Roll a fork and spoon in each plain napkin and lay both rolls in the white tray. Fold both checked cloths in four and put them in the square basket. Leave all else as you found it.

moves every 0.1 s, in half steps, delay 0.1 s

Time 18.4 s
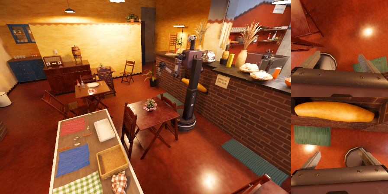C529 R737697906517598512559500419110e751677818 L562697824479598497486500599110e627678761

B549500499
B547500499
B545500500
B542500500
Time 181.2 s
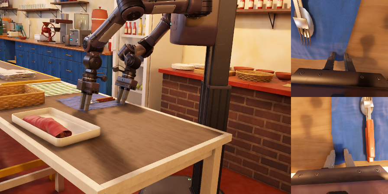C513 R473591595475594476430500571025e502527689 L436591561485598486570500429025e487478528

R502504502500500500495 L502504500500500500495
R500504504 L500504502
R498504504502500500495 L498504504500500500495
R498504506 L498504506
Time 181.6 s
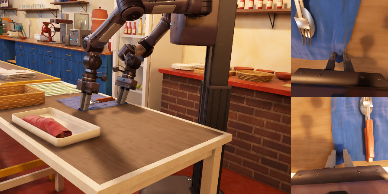C513 R473591595475594476430500571015e502527689 L435591561485598486570500429016e487478528

R498504506500500500495 L498504504500500500495
R495504508 L498504504
R495504508500500500497 L498504504500500502497
R495504508 L498504506
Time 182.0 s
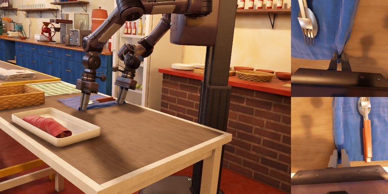C513 R472591596475594475430500571007e502526690 L434591562485598485570500429007e486479530

R497504508502500500497 L498504506500500500497
R495504508 L498504506
hold
hold
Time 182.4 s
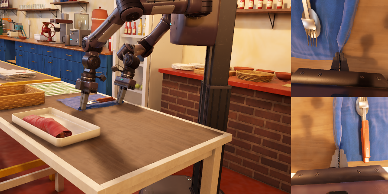C513 R472591597475594476430500571002e502526690 L434591563485598485570500429002e486479531

R500504504500500500497 L502504500500500500497
hold
hold
R502504504502500500504 L502504500500500500504
hold
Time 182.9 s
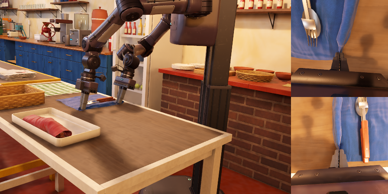C513 R471591597475594475430500571002e502526691 L434591563485598485570500429002e486479531

hold
hold
hold
hold
hold
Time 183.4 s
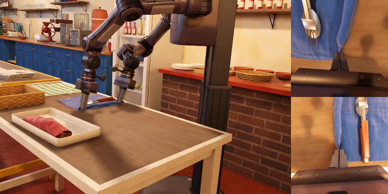C513 R471591597475594475430500571002e502526691 L434591563485598485570500429002e486479531

hold
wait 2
R500496506 L500498502
R497490508 L498490504
R493480507 L496480506
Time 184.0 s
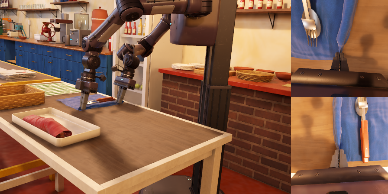C513 R471591598475594476430500571002e502526691 L434591563485598485570500428002e486479531

R493472509 L495472508
R493470511 L495470508
R493472511 L493470509
R491476511498500496500 L491476509
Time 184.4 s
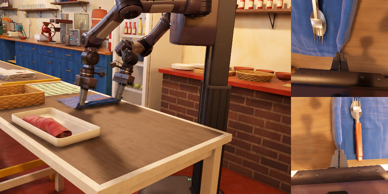C513 R469586599475594476430500571002e501525691 L432586565485598485570500429002e485476531

R487478513495500494500 L491480511
R487482517493500491500 L489484513
R486484519491500491500 L489486513498500498500
R485486517489500489500 L489488513
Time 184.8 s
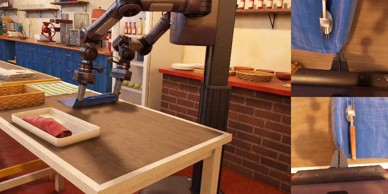C513 R466581602479594473430505571002e500524694 L430582567485598485570500429002e485474533

R484490519489500489500 L487488515498500498500
R484494519489500489500 L487494515
R484498519487500489500 L487498515498500500500
R484500519487500487500 L487500515496500498500
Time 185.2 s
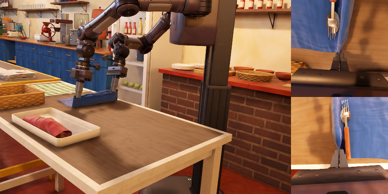C513 R463579606487593465431517570002e501522699 L426580570487598484570497429002e483474539

R484502519487500487500 L485500517
R483506517487500487500 L487504515498500500500
R485510517487500487500 L489508513498500498500
R489512515487500487500 L489510511496500498500
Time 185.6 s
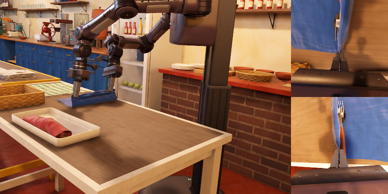C513 R458580611496589455433531568002e503521703 L423580574489598482570495429002e482476546

R489514513487500487500 L489510511
R491514511485500485500 L491512511498500500500
R493514507487500487500 L491512509498500498500
R496514506493500491500 L493512507
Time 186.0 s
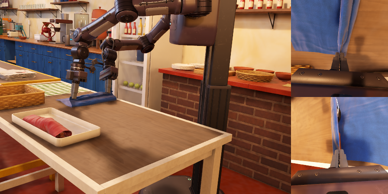C513 R455583614505584446437545564002e504521704 L420583577490598480570492429002e482480555

R498512504496500496500 L498514504
R500512502 L498514502
R500512502 L498514502
R502508502 L500510502
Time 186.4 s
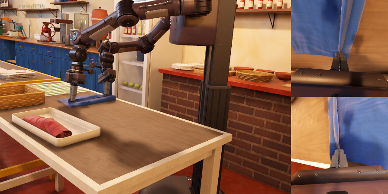C513 R454586615509581442439550562002e504521703 L418587579491598480570491429002e483484561

R502504500 L502506500
hold
hold
hold
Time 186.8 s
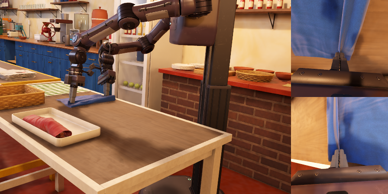C513 R454587615509581442439550562002e504521703 L417589580491597480570492429002e483486564

L504498498
hold
R502498500500500500512
hold
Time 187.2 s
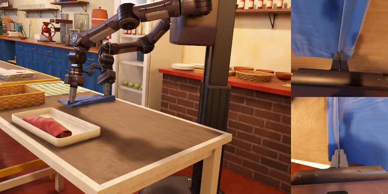C513 R454587615509581442439550562002e504521703 L417589580491598480570492429002e483487565

hold
hold
hold
hold
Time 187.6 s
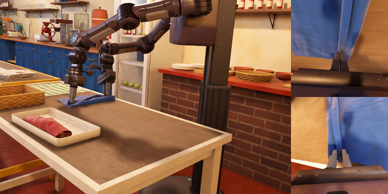C513 R454587615509581442439550562014e504521703 L417589580491597480570492429002e483487565

hold
hold
R502498496
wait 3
R498496502
R494494505
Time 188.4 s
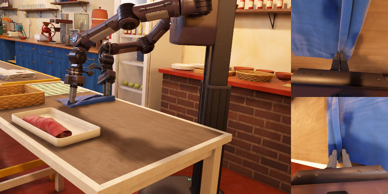C513 R454587615509581442439550562014e504521703 L417589580491597480570492429002e483487565

R489494511
R489492513
R491488513
R493486513
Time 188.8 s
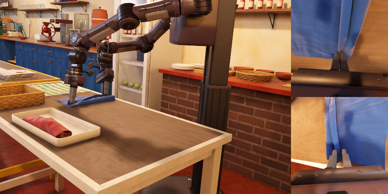C513 R451586618509581442439550562014e503520703 L417589580491597480570492429002e483487565

R495482514
R497480512
R499480512
R499480510
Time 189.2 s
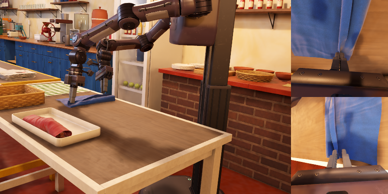C513 R450583621509581442439550562014e502518705 L417589580491597480570492429002e483487565

R499484508
R502490506
R502494502
hold
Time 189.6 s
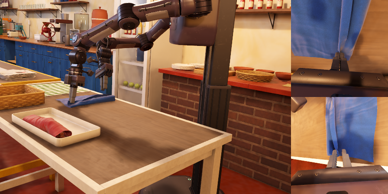C513 R449580623509581442439550562014e502517707 L417589580491597480570492429002e483487565

hold
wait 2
R504496498499500510500
R506492500500502520503
R510490503500504528500
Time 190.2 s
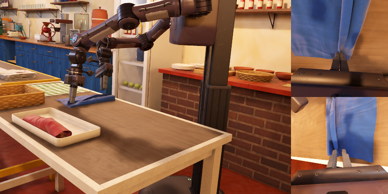C513 R449579623506581442438549561014e503517708 L417589580491597480570492429002e483487565

R510488503497504534500
R510488501497504536500
R508486501499504536500
R508486501499504538500e547488538
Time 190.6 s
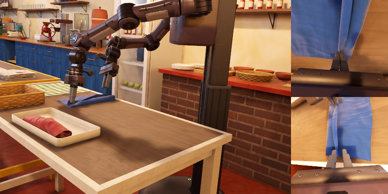C513 R451577624485580442430533563017e514517717 L417589580491597480570492429002e483487565

R510486501497504538503e547484538
R512484503497504538500
R510484503497504538500
R508484501497504536500
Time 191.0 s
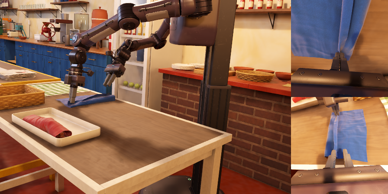C513 R453574624462572442425513565020e525514725 L417589580491597480570492429002e483487565

R508484501499504536503
R508486499503500536500 L504498496
R508492497505496537500
R504496496509492535500
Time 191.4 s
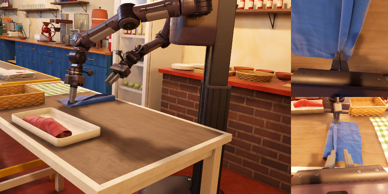C513 R454571625445560442425495566023e534512728 L417589580491597480570492429002e483487565

R504498494511490535503
R504498494513490535500
R506498495513488533500
R507498493513488533500
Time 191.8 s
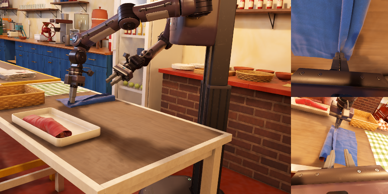C513 R455571624433547442426467559026e537514728 L417589580491597480570492429002e483487565

R505498492513488533504
R507498493513488533500
R508498495511488533500
R509500493511488533500
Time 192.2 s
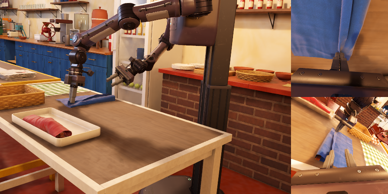C513 R456571623429536440432444547030e539517726 L417589580491597480570492429002e483487565

R507500493513488533503
R507498493513490533500
R509496493513490533500
R511498493513488533500
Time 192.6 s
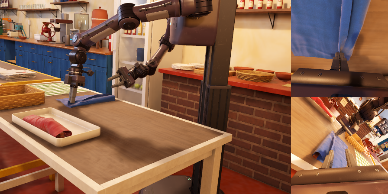C513 R457571622426524437445424535033e540519725 L417589580491597480570492429002e483487565

R509498493511488533503
R509500493512488531500
R509500493514490531500
R507500491517492532500
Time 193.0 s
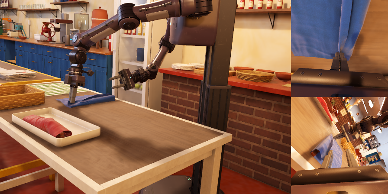C513 R459571620428512432463410523036e539520723 L417589580491597480570492429002e483487565

R505500490522496530500
R505502492524498528500
R505502492524498528500
R503502492524500528500
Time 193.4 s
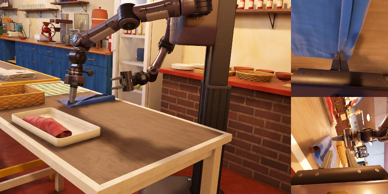C513 R460571619429507430482402509036e538522722 L417589580491597480570492429002e483487565

R505502490524500528500
R505502490524498528500
R505502492524498528500
R505502492524498528500
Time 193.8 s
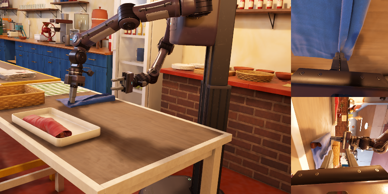C513 R460572617428504431506401488036e537523720 L417589580491597480570492429002e483487565

R505502492524498528500e485504493
R505502490524498528500
R503502490524500528500
R503502492524500528500
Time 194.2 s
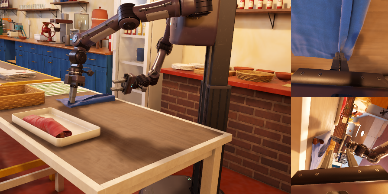C513 R461573616428502430527408470036e535524719 L417589580491597480570492429002e483487565

R505502492524498528500
R502504494526498526500
R500506494526500526500
R498506494526500526500
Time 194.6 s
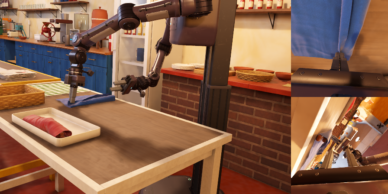C513 R461574614429500430545423454036e533525717 L417589580491597480570492429002e483487565

R498504494526500526500
R500504494526500526500
R500506494526500526500
R498506496526500526500
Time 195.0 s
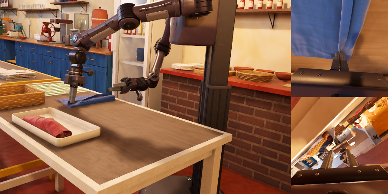C513 R461575613429500430559445441036e531526716 L417589580491597480570492429002e483487565

R498506496526500526500
R498504494526500526500
R500504494526500526500
R500504494526500526500
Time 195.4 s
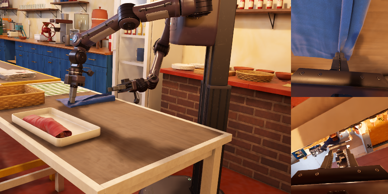C513 R460576612429500430567470432036e529526714 L417589580491597480570492429002e483487565

R500504494526500524500
R500504496520500520500
R500502498513500513500
R500500498507500507500
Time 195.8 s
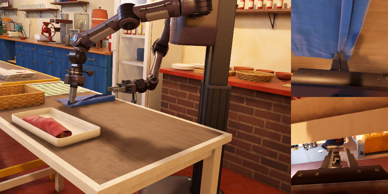C513 R459578612429500430570496429036e528527713 L417589580491597480570492429002e483487565

R502500498502500502500
hold
hold
R500504496
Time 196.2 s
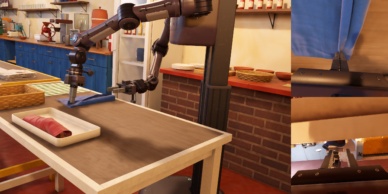C513 R459578612429500430570500429036e527527713 L417589580491597480570492429002e483487565

R500510494
R501518492
R499522492
R498522494
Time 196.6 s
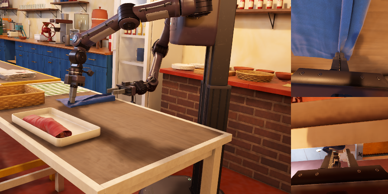C513 R459580611429500430570500429036e527528711 L417589580491597480570492429002e483487565

R500520494
R500516496
R500514498
R502512500
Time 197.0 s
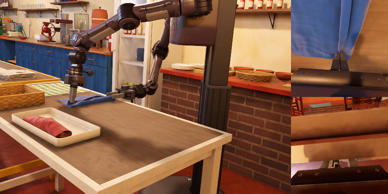C513 R458585610429500430570500429036e528531708 L417589580491597480570492429002e483487565

R502512498
R502508498
R502504498
hold
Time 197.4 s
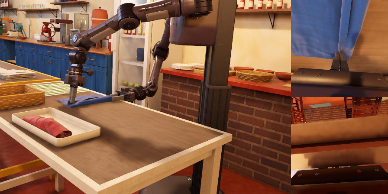C513 R458588610429500430570500429036e528532706 L417589580491597480570492429002e483487565

hold
R500500500
hold
hold
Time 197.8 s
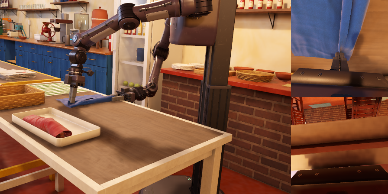C513 R458588610429500430570500429036e528532706 L417589580491597480570492429002e483487565

hold
R502500496
R501500492500500500494
hold
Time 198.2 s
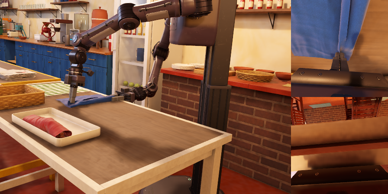C513 R458588610429500430570500429036e528532706 L417589580491597480570492429002e483487565

hold
hold
hold
hold
R502498498500500502495
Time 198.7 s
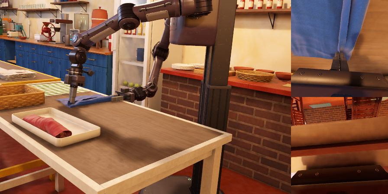C513 R458588609429500430570500429030e528533705 L417589580491597480570492429002e483487565

hold
hold
hold
R502498498500500500495
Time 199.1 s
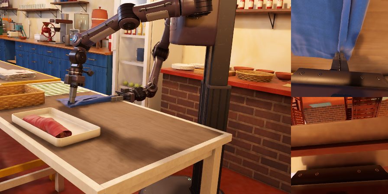C513 R458588609429499430570500429025e528533705 L417589580491597480570492429002e483487565

hold
R502500498500500500492
hold
hold
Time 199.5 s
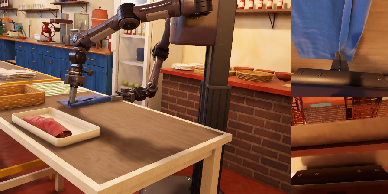C513 R458588609429499430570500429018e528533705 L417589579491597480570492429002e483487565

hold
R502498498500500500492
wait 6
L504498498500500500512
hold
hold
hold
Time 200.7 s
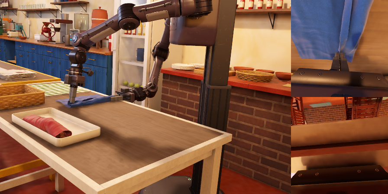C513 R458588609429499430570500429018e528533705 L417589580491597480570491429002e484487565

hold
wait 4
L504498496
L506496495
hold
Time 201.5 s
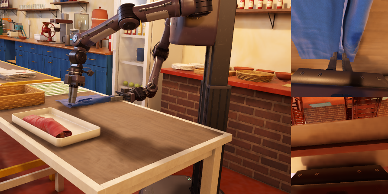C513 R458588609429499430570500429018e528533705 L417589580491597480570491429014e484487565

hold
hold
L502496500
L500494504
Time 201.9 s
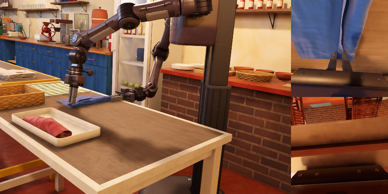C513 R458588609429499430570500429018e528533705 L417588579491597480570491429014e483486564

L495490508
L493484509
L495478514502500504500
L499472516505500506500
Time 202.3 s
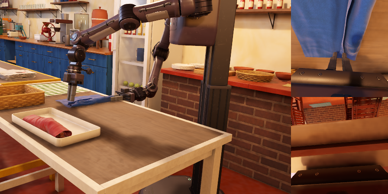C513 R458588609429499430570500429018e528533705 L416587581491597480570491429014e484487569

L503466518507500509500
L508462525509500509524
L515458537
L520458546502500502540
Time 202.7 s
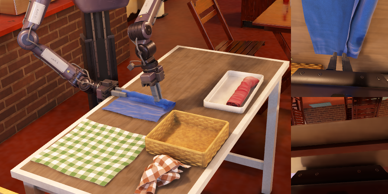C527 R463725697587499450550500587018e352669739 L496715662518598490550500587014e504616733

L442458506500500500540
L442458508500500500540
L452468508500500500540
L470478506500500500530
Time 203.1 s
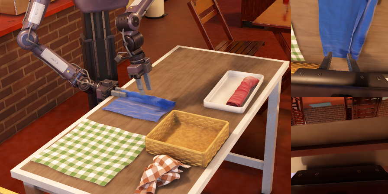C527 R463725697587499450550500587018e352669739 L483706663518598489550500586050e502611732

L485488505
hold
hold
hold
